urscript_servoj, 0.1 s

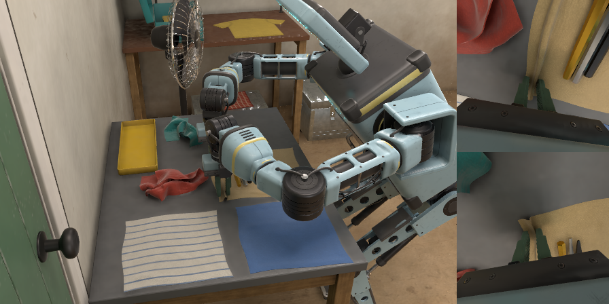R joints 123 27 -87 95 -93 92 -22, 543 -102 773, 0 0 -100, -100 0 0, 14. L joints 117 24 -79 93 81 -98 -22, 548 89 773, 1 0 -100, -100 -1 -1, 16. Torso joints 253. Base. Camera 692 1115 1554, -13 -84 -53, -99 17 -2
servoj([2.1422, 0.4659, -1.5113, 1.6513, -1.6203, 1.6107, -0.3859]) # right
rq_move(223) # right
servoj([2.0444, 0.4136, -1.3783, 1.6168, 1.4219, -1.7049, -0.3865]) # left
rq_move(218) # left
set_torso([0.253])
set_base([0.000, 0.000, 0.0000])

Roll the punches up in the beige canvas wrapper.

servoj([2.1359, 0.4681, -1.5139, 1.6564, -1.6183, 1.6089, -0.3916]) # right
rq_move(233) # right
servoj([2.0376, 0.4147, -1.3802, 1.6212, 1.4239, -1.7043, -0.3826]) # left
rq_move(229) # left
set_base([0.000, 0.000, 0.0002])
